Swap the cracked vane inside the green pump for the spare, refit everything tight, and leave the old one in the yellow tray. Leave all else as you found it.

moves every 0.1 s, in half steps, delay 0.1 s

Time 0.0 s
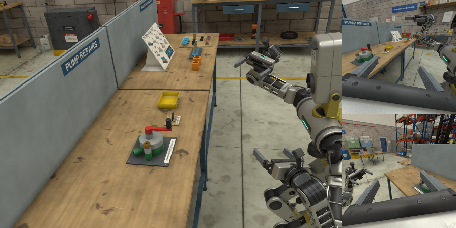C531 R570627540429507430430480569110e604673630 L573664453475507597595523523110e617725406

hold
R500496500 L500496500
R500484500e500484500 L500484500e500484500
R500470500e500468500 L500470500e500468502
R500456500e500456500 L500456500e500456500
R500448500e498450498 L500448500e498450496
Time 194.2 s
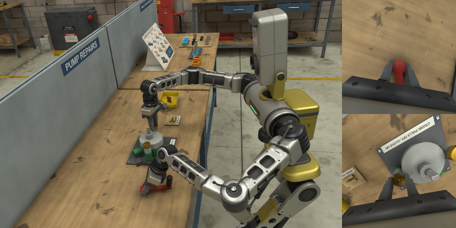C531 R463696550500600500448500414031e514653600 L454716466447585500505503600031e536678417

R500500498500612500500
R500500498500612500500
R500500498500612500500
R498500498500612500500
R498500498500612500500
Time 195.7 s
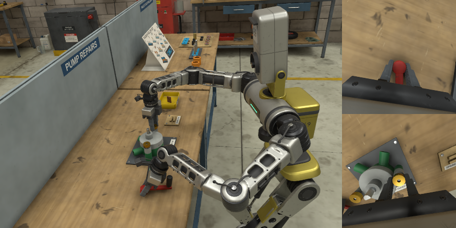C531 R464697550500600500550500587031e514654600 L454716466447585500505503600031e536677417

R496500502502612500500
R498500502502612500500
R498500502502612500500
R498500502502612500500
R498500502502604500510
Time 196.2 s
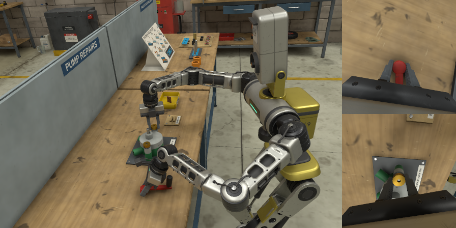C531 R464697549500600500600500501031e514654600 L454716466447585500505503600031e536677417

R498500502500566500508
R500500502500524500500
hold
R500500500502492500500
R500500500500454500500
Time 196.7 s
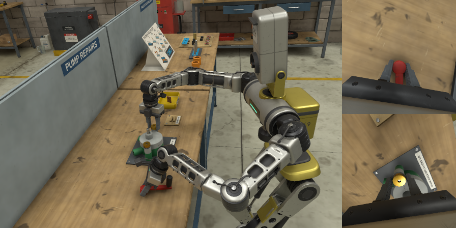C531 R463697550500600500588500453039e514655600 L454716466447585500505503600031e536677417

R500500500500412500500
R500500500500392500500
R500500500500388500500
R500500500500388500500
R500500500500390500500
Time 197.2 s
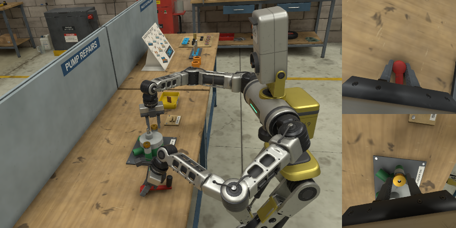C531 R463697550500600500597500525039e514655600 L454716466447585500505503600031e536677417

R500500500500390500500
R500500500500388500500
R500500500500388500500
R500500500500388500500
R500500500500388500500
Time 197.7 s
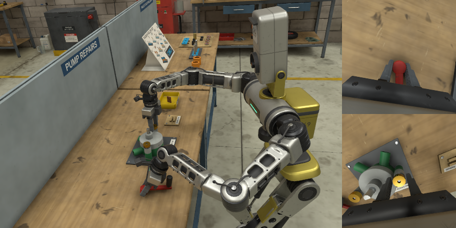C531 R463697550500600500528500596039e514654600 L454716466447585500505503600031e536677417

R500500500500388500500
R500500500500388500500
R500500500500388500500
R500500500500388500500
R500500500498388500500
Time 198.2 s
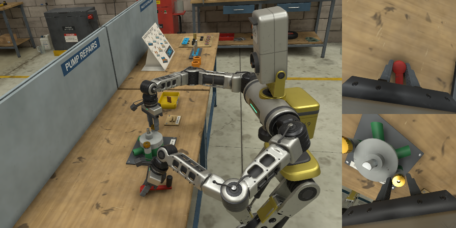C531 R463697550500600501424500565039e514654599 L454716466447585500505503600031e536677417

R500500500498390500500
R500500500500390500500
R500500500500388500500
R500500500500388500500
R500500500500388500500
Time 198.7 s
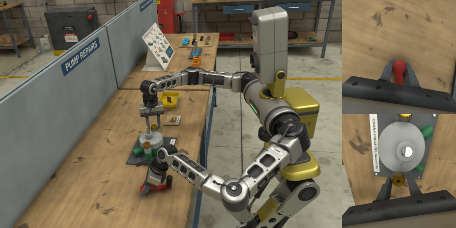C531 R463697550500600500403500477039e514654600 L454716466447585500505503600031e536677417

R500500500500388500500
R500500500500388500500
R500500500500388500500
R500500500500388500500
R500500500500388500500
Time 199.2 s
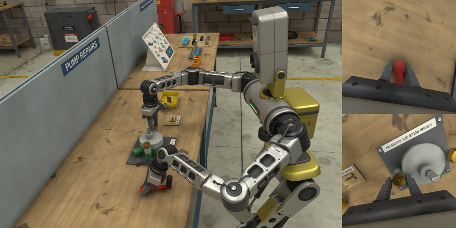C531 R463697550500600500470500404039e514654600 L454716466447585500505503600031e536677417

R500500500500390500500
R500498500500396500500
R500498500500434500500
R500500500500476500500
hold
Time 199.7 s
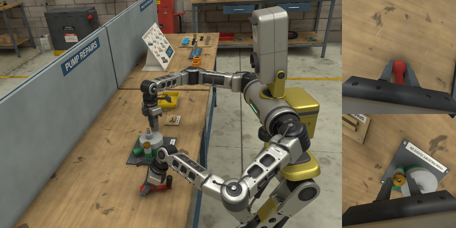C531 R463697550500600500556500417039e514654600 L454716466447585500505503600031e536677417

R500500500500500500461
hold
hold
hold
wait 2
R500500500500548500500
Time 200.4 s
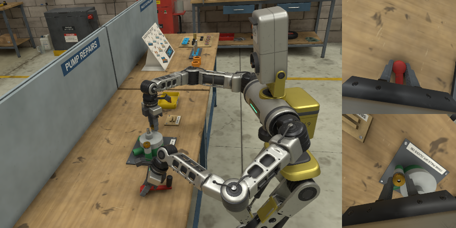C531 R464697550500600500558500419031e514654600 L454716466447585500505503600031e536677417

R500500500500594500500e502494502
R500500500500610500500
R500500500500610500500
R500500500500612500500
R500500500500612500500
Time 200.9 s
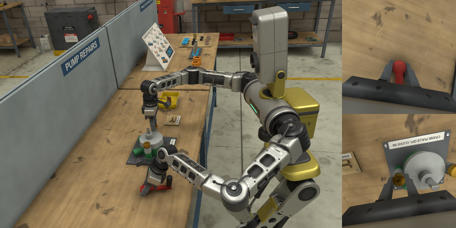C531 R463697550500600500477500403031e514653600 L454716466447585500505503600031e536677417

R500500500500612500500
R500500500500612500500
R500500500500612500500
R500500500500612500500
R498500498500612500500
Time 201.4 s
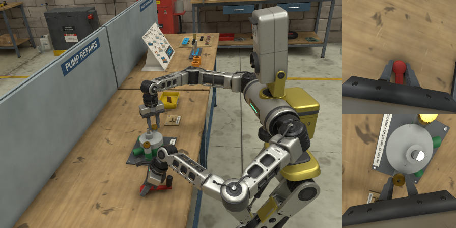C531 R464697550500600500402500481031e514654600 L454716466447585500505503600031e536677417

R498500498500612500500
R498500500500612500500
R498500500500612500500e500494500 Le498500500
R498500500500612500500
R498500500500612500500
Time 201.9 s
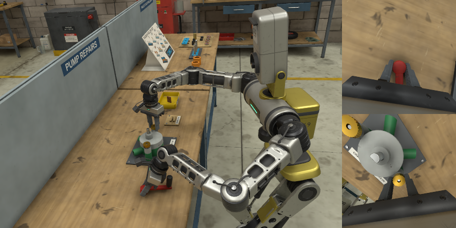C531 R464697550500600500434500575030e514654600 L454716466447585500505503600031e536677417

R498500500500612500500
R498500500500612500500
R498500500500612500500
R498500500500612500500
R498500500500612500500
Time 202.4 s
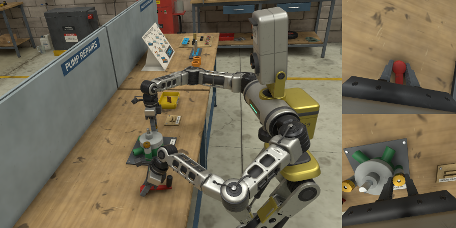C531 R464697550500600500521500598030e514654600 L454716466447585500505503600031e536677417

R498500500500612500500
R498500500502612500500
R498500500502612500500
R498500500500612500500
R498500502500612500500
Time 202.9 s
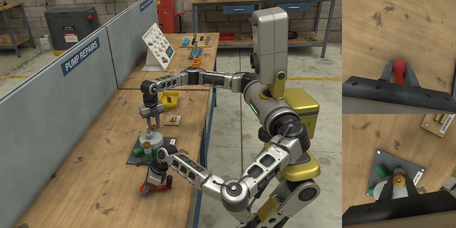C531 R464697550500600500595500531030e514654600 L454716466447585500505503600031e536677417

R498500502500612500500e500494500
R498500502500604500510
R498500500500566500509
hold
R500500500500504500500
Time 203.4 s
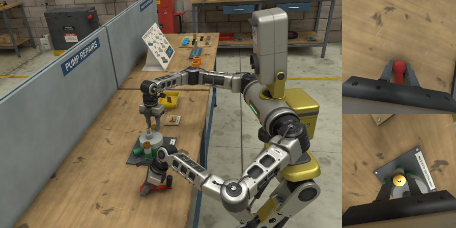C531 R463697550500600500588500453039e514654600 L454716466447585500505503600031e536677417

R500500500500492500500
R500500500500454500500
R500500500500412500500
R502500500500392500500
R500500500500388500500
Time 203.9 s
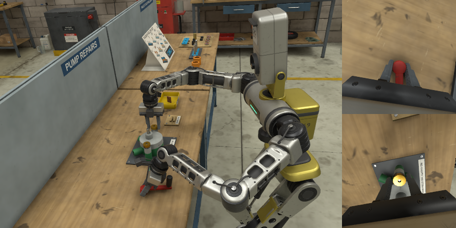C531 R463697550500600500600500494039e514654600 L454716466447585500505503600031e536677417

R500500500500388500500
R500500500500388500500
R500500500500388500500
R500500500500390502500
R500500500500390502500
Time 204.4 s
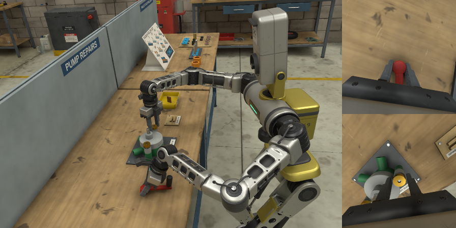C531 R463697550500600500556500583039e514654600 L454716466447585500505503600031e536677417

R500500500500388500500
R500500500500388500500
R500500500500388500500
R500500500500388500500
R500500500500388500500
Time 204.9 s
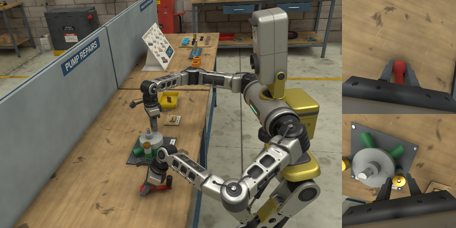C531 R463697550500600500447500585039e514654600 L454716466447585500505503600031e536677417

R500500500500388500500
R500500500500388500500
R500500500500388500500
R500500500500388500500
R500500500500390500500
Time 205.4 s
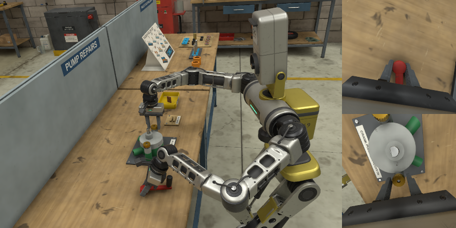C531 R463697550500600500400500497039e514654600 L454716466447585500505503600031e536677417

R500500500500390500500
R500500500500388500500e500492500
R500500500500388500500
R500500500500388500500
R500500500500388498500
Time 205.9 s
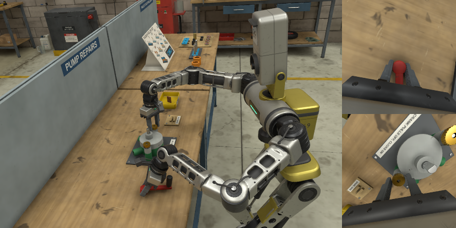C531 R463697550500600500442500418039e514653600 L454716466447585500505503600031e536678417

R500500502500388498500
R500500500500388500500
R500500500500388500500
R500500500500396500500
R500500500500436500500
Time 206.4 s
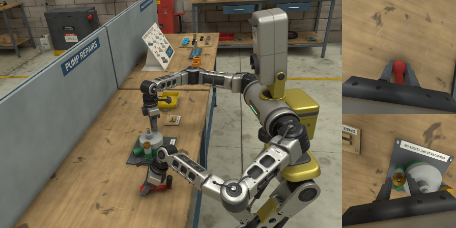C531 R463697550500600500549500413039e514654600 L454716466447585500505503600031e536678417

R500500500500476500500
hold
R500500500500500500461
hold
hold
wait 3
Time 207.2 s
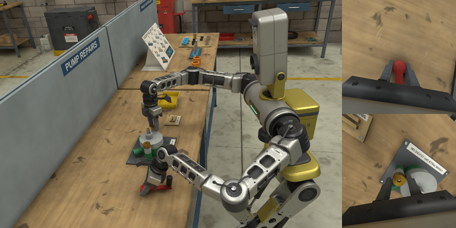C531 R463697550500600500558500418034e514654600 L454716466447585500505503600031e536678417

hold
hold
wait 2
R500500500500546500500
R500500500500590500500
R500500500500606500500
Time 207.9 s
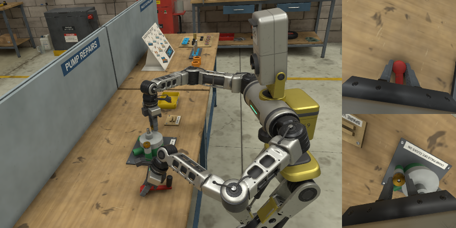C531 R464697550500600500538500407030e514654600 L454716466447585500505503600031e536678417

R500502500500606500500
R500500500500606500500
R500500500500608500500
R500500500500608500500
R500500500500608500500
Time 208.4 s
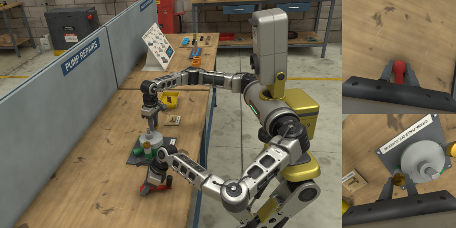C531 R464697550500600500435500424030e514654600 L454716466447585500505503600031e536678417

R500500500500606500500e500494500
R500500500500606500500
R498500500500608500500
R498500498500608500500
R498502498500608500500
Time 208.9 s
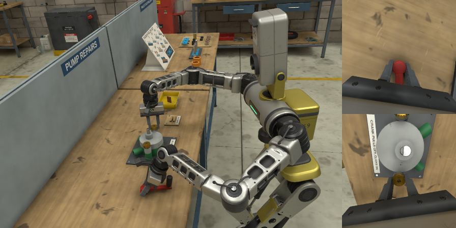C531 R464697550500600500401500513030e514654600 L454716466447585500505503600031e536678417

R498502498500608500500
R498502500500608500500
R498502500500606500500
R498500500500606500500
R498500500500608500500
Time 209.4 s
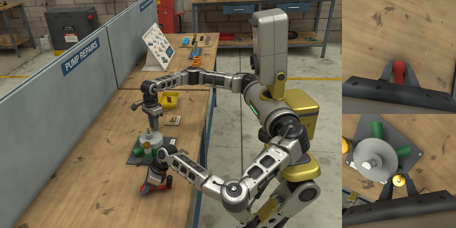C531 R464697550500600500448500585030e514654600 L454716466447585500505503600031e536678417

R498500500500608500500
R496500500500608500500
R496500500500608500500
R496502500500608500500
R498502500502608500500
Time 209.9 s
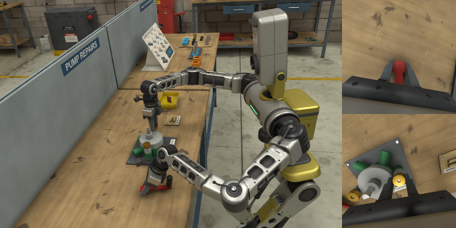C531 R464697550500600500544500590030e514654600 L454716466447585500505503600031e536678417

R498502502502608500500
R498502502502608500500
R498502502500610500500e500496502
R498500500500612500500 Le502498500
R498500498500606500500e500496498
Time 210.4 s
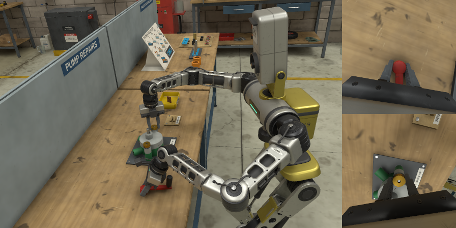C531 R464697550500600500599500513031e514654600 L454715466447585500505503600031e536677417

R498500498500582500500
R498500500500556500500
R498500502500530500500
hold
hold
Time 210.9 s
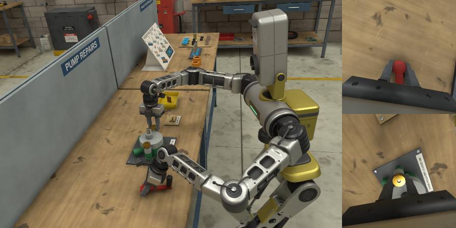C531 R464697550500600500592500460031e514654600 L454716466447585500505503600031e536678417

R498500500500500500514
hold
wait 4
R500500500500500500460
R502500500500500500460
R502500500500500500460
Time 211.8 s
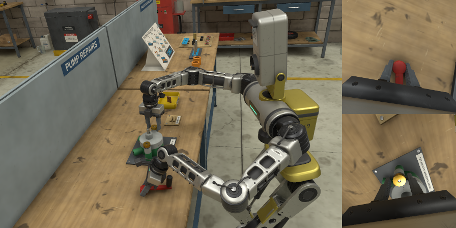C531 R463697550500600500592500460044e514654600 L454716466447585500505503600031e536678417

R500500500500500500490
R500500500500500500509
hold
hold
hold
R500500500500478500500
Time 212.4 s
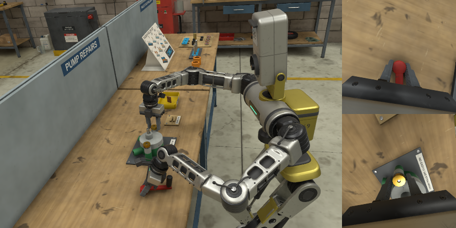C531 R464697550500600500592500460039e514654600 L454716466447585500505503600031e536678417

R500500500500438500500
R500500500500410500500
R500500500500400500500
R500500500500400500500
R500500500500400500500
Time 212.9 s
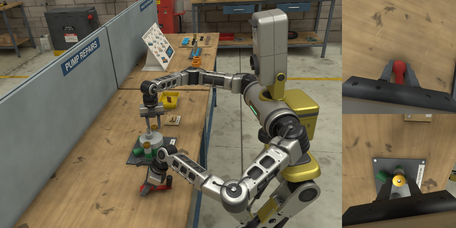C531 R464697550500600500597500526039e514654600 L454716466447585500505503600031e536678417

R500500500500400500500
R500500500500400500500
R500500500500422500500
R500500500500462500500
hold
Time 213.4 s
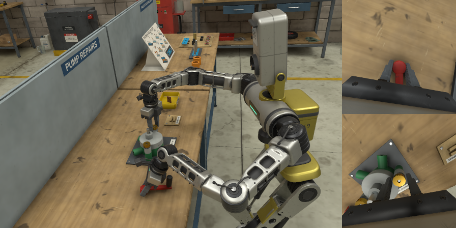C531 R464697550500600500548500588039e514654600 L454716466447585500505503600031e536678417

hold
R500500500500500500461
hold
hold
hold
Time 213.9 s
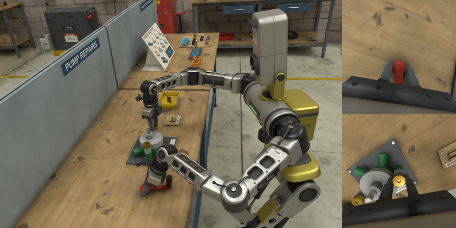C531 R464697550500600501547499588030e514654600 L454716466447585500505503600031e536678417

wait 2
R500500500500538500500
R500500500500574500500
R498500500500590500500
R498500500500590500500
R500500498500590500500
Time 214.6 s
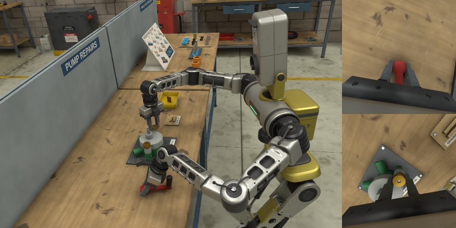C531 R464697550500600500584500555031e514654600 L454716466447585500505503600031e536678417

R500500498500592500500
R498500500500592500500
R498502502500588500500
R498502500500572500500
R500500500500552500500
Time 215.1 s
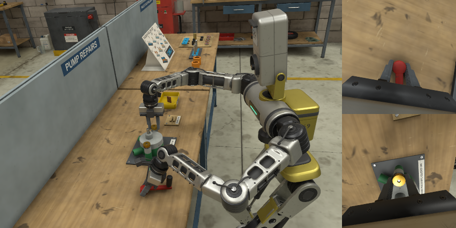C531 R464697550500600500598500480032e514655600 L454716466447585500505503600031e536678417

R500500500500528500500
hold
hold
R500500500500500500514
hold
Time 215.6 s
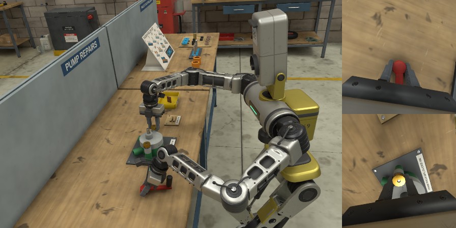C531 R464697550500600500593500463031e514655600 L454716466447585500505503600031e536678417

hold
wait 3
R500500500500500500460
R500500500500500500460
R500500500500500500460
R500500500500500500490
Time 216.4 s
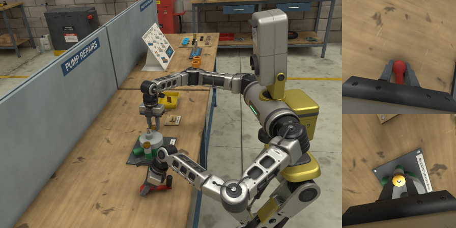C531 R464697550500600500593500463031e514655600 L454716466447585500505503600031e536678417

R500500500500500500509
hold
hold
hold
R500500500500478500500
R500500500500440500500e500492500
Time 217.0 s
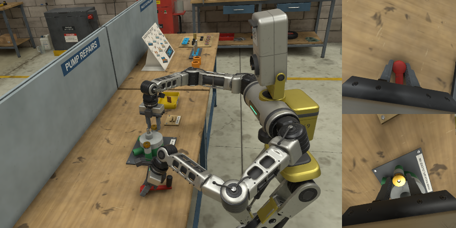C531 R464697550500600500593500464040e514655600 L454716466447585500505503600031e536678417

R500500500500412500500
R500500500500402500500
R500502500500402500500
R500500500500402500500
R500500500500402500500
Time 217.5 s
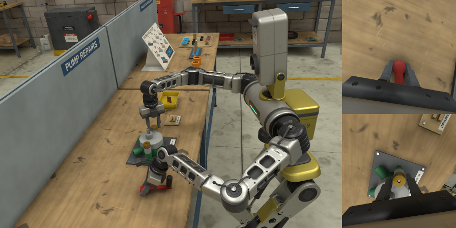C531 R464697550500600500585500552040e514654600 L454716466447585500505503600031e536678417

R500500500500402500500
R500500500500424500500
R500500500500462500500
hold
hold
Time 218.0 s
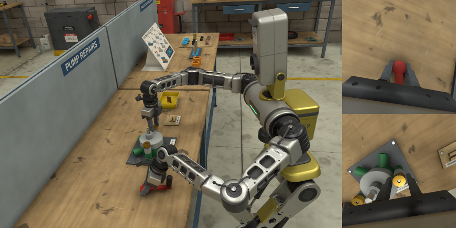C531 R464697550500600500547500588040e514654600 L454716466447585500505503600031e536678417

R500500500500500500461
hold
hold
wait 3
R500500500500538502500
R500500500500574502500
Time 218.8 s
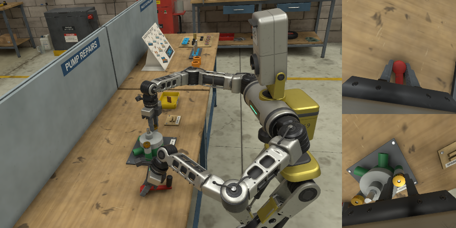C531 R464697550500600500549499587031e514654600 L454716466447585500505503600031e536678417

R498500500500590500500
R498500500500592500500
R500500500500590500500
R500500500500592500500
R498500500500592500500
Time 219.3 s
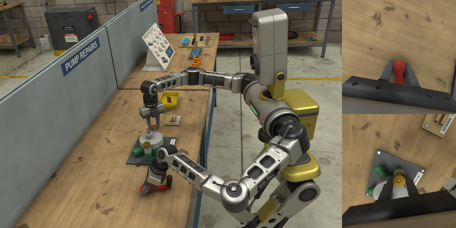C531 R464697550500600500597500526032e514655600 L454716466447585500505503600031e536678417

R498500500500586500500
R498500500500570500500
R498500500500552500500
R498500500500530500500
hold
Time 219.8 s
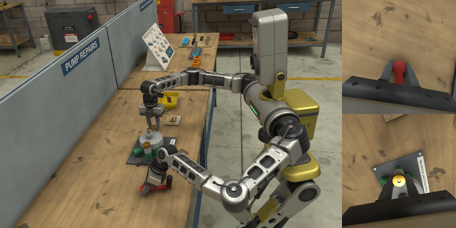C531 R464697550500600500595500468031e514655599 L454716466447585500505503600031e536678417

hold
R500500500500500502514
hold
R500500500500498500500
hold
